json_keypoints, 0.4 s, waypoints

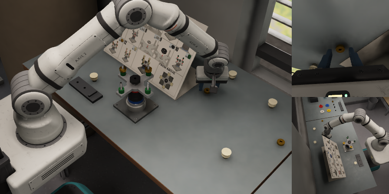R 635 -250 31, 22 22 -95, -69 72 1, 44. Base. Camera -301 -833 1068, 50 49 -71, 70 -72 0
{"arm": {"points": [609.4, -276.1, 145.5, 657.5, -273.3, 31.0, 612.9, -226.7, 31.6]}, "base": [0.0, 0.0, 0.000]}

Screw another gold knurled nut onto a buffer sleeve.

{"arm": {"points": [612.5, -272.9, 132.7, 660.8, -270.0, 18.2, 616.3, -223.4, 18.8]}, "base": [0.1, 0.0, 0.000]}
